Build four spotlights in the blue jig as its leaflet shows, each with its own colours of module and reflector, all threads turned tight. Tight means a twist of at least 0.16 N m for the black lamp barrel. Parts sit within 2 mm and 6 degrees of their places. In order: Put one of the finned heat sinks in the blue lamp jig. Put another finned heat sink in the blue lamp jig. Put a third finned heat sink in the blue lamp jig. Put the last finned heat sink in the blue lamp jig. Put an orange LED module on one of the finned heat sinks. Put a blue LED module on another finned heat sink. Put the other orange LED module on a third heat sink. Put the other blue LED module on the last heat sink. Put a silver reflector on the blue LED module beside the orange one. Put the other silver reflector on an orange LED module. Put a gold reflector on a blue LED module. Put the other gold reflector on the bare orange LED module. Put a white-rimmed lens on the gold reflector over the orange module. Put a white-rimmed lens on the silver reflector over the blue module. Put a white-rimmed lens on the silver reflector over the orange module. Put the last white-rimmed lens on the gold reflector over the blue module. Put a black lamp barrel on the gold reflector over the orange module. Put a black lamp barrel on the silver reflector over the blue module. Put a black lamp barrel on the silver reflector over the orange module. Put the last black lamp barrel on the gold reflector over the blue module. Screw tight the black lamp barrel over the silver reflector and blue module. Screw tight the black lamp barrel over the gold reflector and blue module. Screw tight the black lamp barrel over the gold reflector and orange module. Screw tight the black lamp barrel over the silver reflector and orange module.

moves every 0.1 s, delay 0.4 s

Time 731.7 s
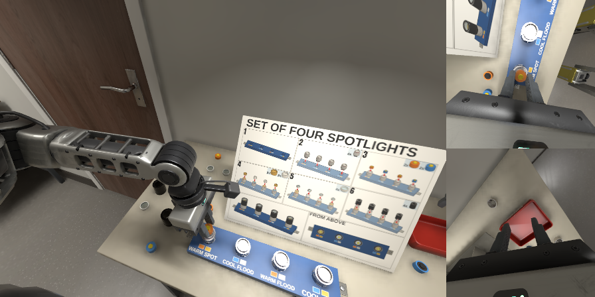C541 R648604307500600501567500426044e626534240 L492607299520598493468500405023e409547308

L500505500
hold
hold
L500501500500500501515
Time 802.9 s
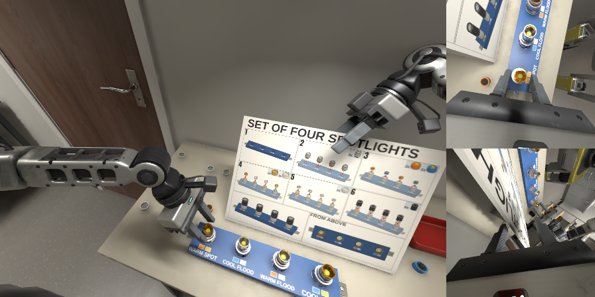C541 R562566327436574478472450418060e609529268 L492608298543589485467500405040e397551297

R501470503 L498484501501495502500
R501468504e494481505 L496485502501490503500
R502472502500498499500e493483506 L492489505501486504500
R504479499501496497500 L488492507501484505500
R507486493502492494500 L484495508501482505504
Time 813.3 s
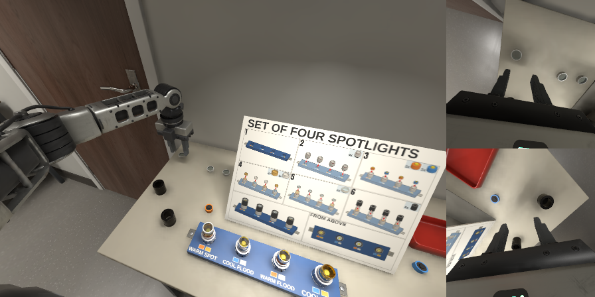C541 R616599261500600500552500415054e625529191 L461612372500600499595500467044e420549313

L501501500
hold
hold
hold
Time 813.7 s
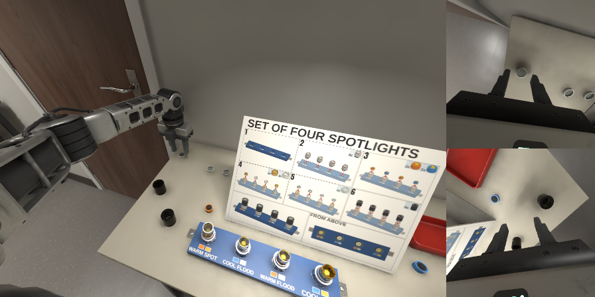C541 R616599261500600500552500415054e625529191 L460618378500600499595500467044e427551315

L501507499
L501514499
L501514499
L500508500
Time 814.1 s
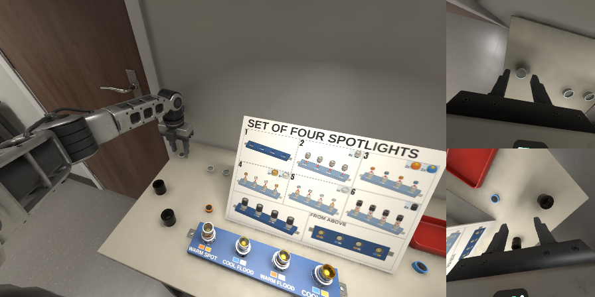C541 R616599262500600500552500415054e625529191 L460618378500600500595500467044e428551315

hold
hold
L500500500500500500477
hold
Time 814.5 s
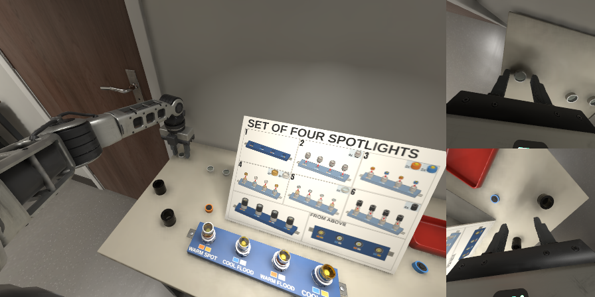C541 R616599261500600500552500415054e625529191 L460623378500600500595500467044e429553315

hold
hold
hold
L500500500500500500494
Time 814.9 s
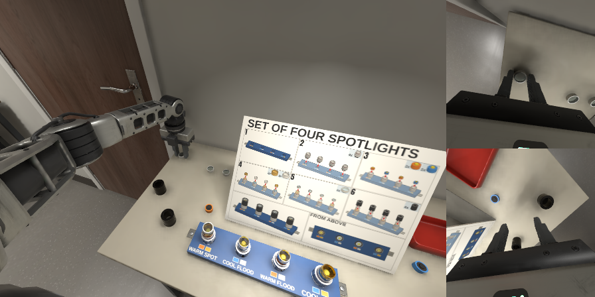C541 R616599262500600500552500415054e625529191 L460623378500600500595500467025e429553315

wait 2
L500489499
L502479497
L508474488e484487499
L515476476
L521479464
L525482458
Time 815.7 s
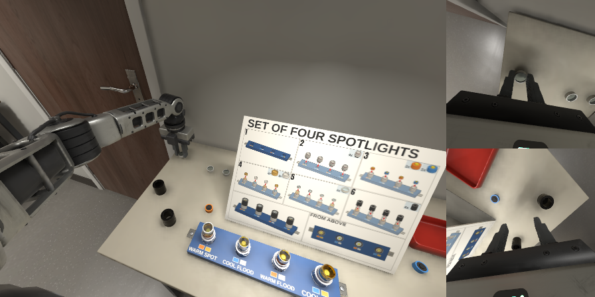C541 R616599261500600500552500415054e625529191 L460620378500600500595500467025e428552315

L527485456
L527487456
L528488455
L528489455
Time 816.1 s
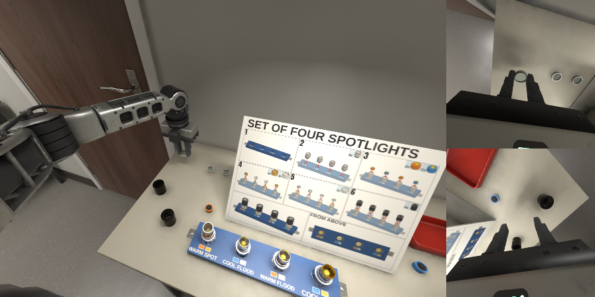C541 R616599262500600500552500415054e625529191 L467610366500600500594500467025e420548313

L528490455
L528490455e508500504
L528490455
L527491455
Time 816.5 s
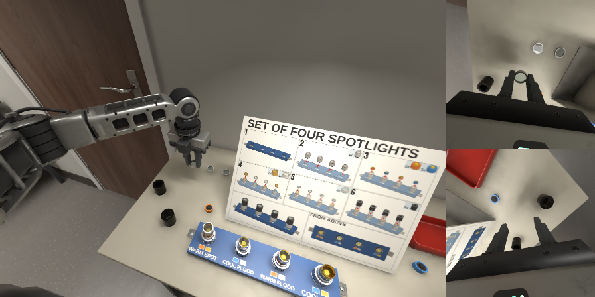C541 R616599262500600500552500415054e625529191 L479605347500600500595500467025e416548312

L528492455
L528493455
L528494454
L527495455
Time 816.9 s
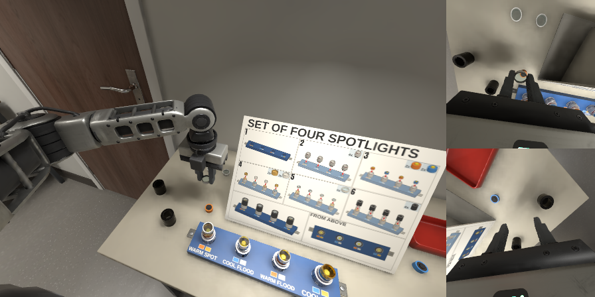C541 R616599262500600500552500415054e625529191 L490600328500600500595500467025e419549313

L526497457
L525500459e535500505
L520505467e529494505
L515510477e521498502
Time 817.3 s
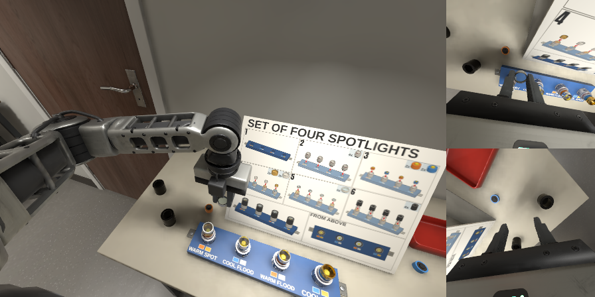C541 R616599262500600500552500415054e625529191 L502597309500600500594500467025e429552316

R500500500 L508514488
L502515496
L500510500
hold
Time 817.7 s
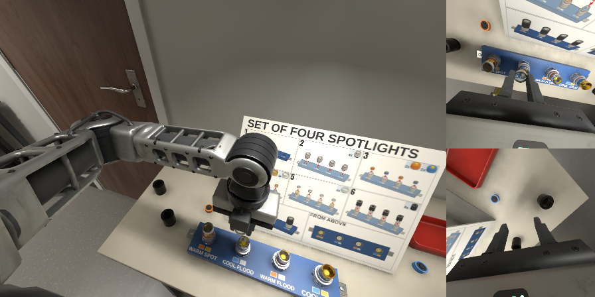C541 R616599262500600500552500415054e625529192 L512598293500600500594500467025e443552318

L500501500
hold
L500500500
hold
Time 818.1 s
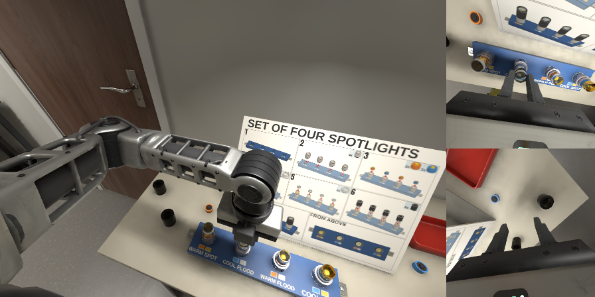C541 R616599261500600500552500415054e625529191 L513603291500600500595500467025e446554317

hold
L500502501
L501505501
L500506500
L500505500
L500504500
L500504500
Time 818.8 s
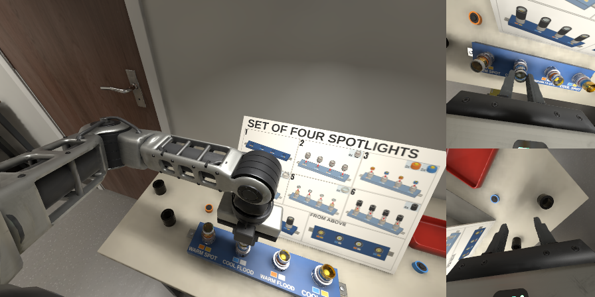C541 R616599261500600500552500415054e625529191 L513604291500600500594500467025e446555317

hold
hold
L500504500500500500515
hold
hold
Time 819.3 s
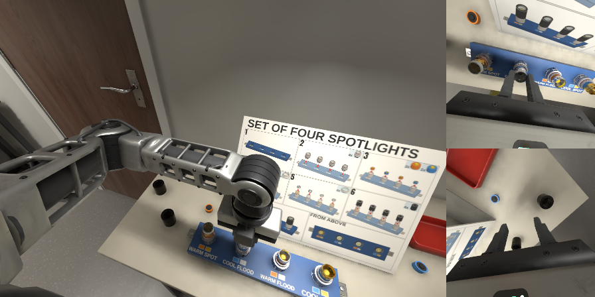C541 R616599262500600500552500415054e625529192 L513606291500600500594500467025e446556317

hold
L500494501
L499484503
L493479510
L484482521
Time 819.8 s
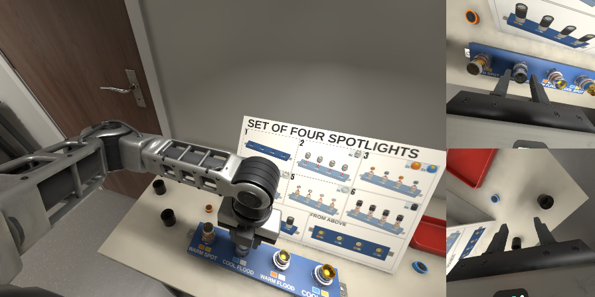C541 R616600261500600500552500415054e625529191 L513607291500600500594500467040e446556316

L476489533500500500504
L471496541
L469500544
L470503546
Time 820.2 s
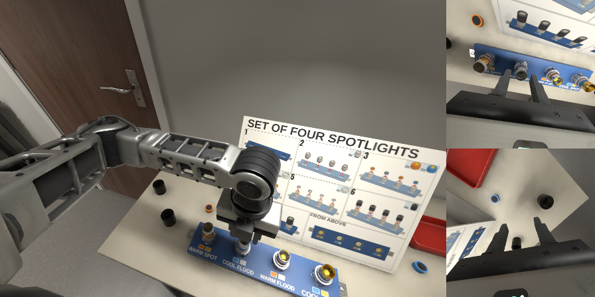C541 R616599262500600500552500415054e625529191 L512601293500600500595500467040e444553317

L474506548
L477509549
L482511550e489495497
L487514551e500496501
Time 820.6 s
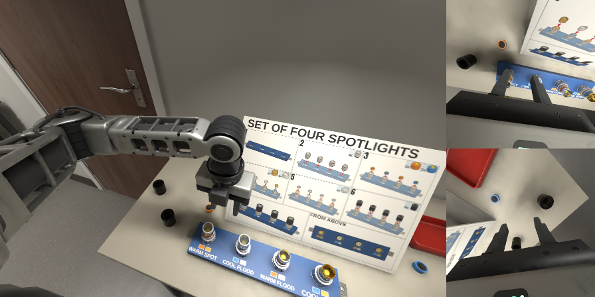C541 R616599261500600500552500415054e625529191 L500599309500600500595500467044e429549316

L492517551
L497519550
L501521546
L503522539
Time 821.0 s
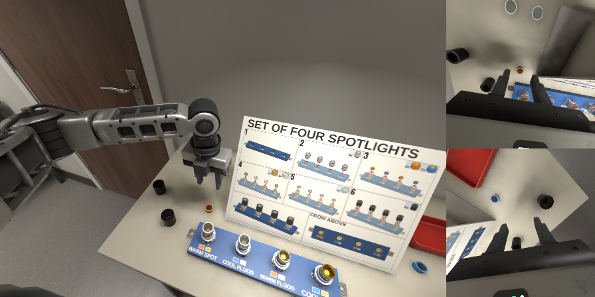C541 R616599262500600500552500415054e625529191 L491602330500600499595500467044e420547314

L503521528
L503519517
L502514508
L501507503
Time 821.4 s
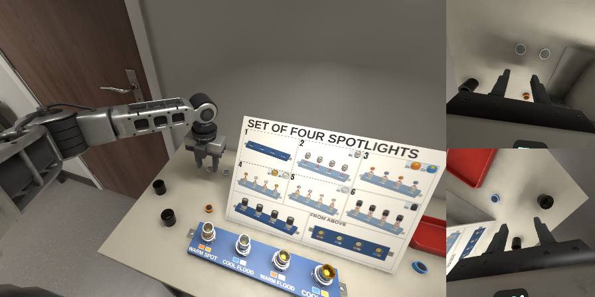C541 R616600261500600500552500415054e625529191 L488610351500600499595500467044e426548316

hold
hold
hold
hold
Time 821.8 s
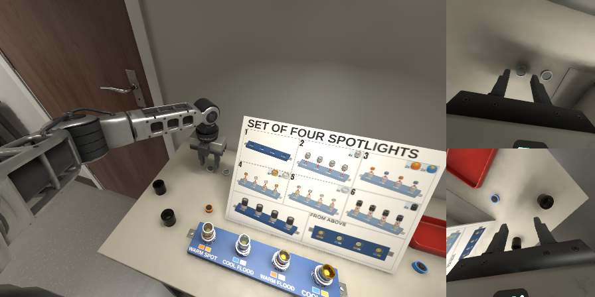C541 R616600261500600500552500415054e625529191 L489618360500600499595500467044e433551316

L501507500
L501514500
L501514500
L500508500
L500503500
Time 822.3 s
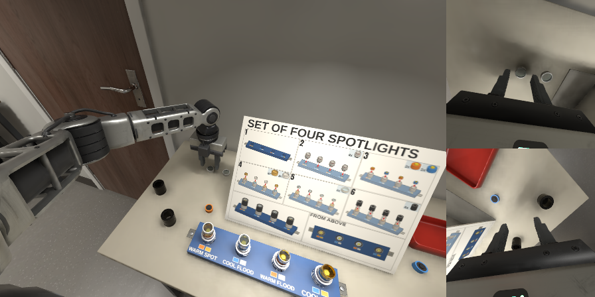C541 R616600262500600500552500415054e625529191 L489618360500600500595500467044e433552316

hold
hold
L500500500500500500477
hold
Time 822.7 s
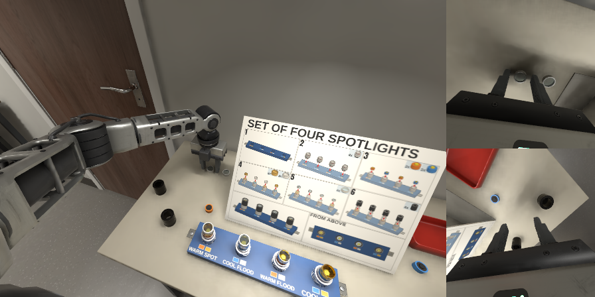C541 R616600262500600500552500415054e625529191 L490623360500600500595500467044e434554316

hold
hold
hold
L500500500500500500494
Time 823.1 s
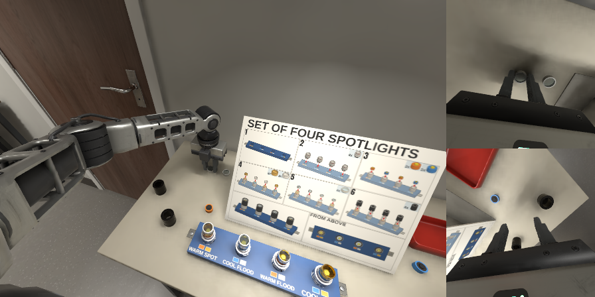C541 R616600261500600500552500415054e625529191 L490623360500600500595500467025e434554316

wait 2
L500489499
L500477496
L498470484501500500500e481485500
L496470470502500499500
L497472459
L500475453500501500500
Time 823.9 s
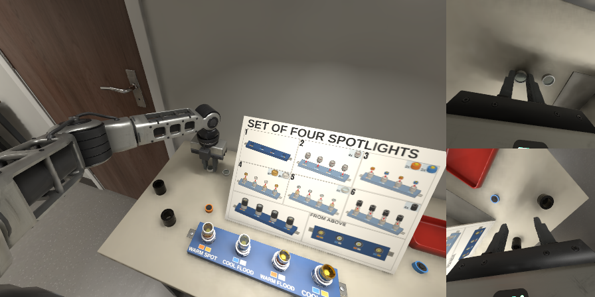C541 R616600261500600500552500415054e625529191 L490620360500600500594500467025e434553316

L506478450500501500500
L511480449
L517484450
L523486451e514499506
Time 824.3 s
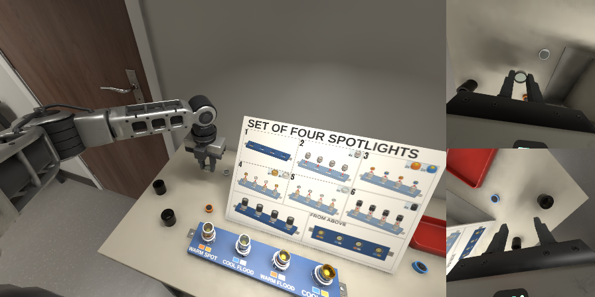C541 R616600261500600500552500415054e625529191 L489608346501600503594500467025e424548315

L529489453e526500509
L533491456e534502510
L536493459
L538494461499500500500
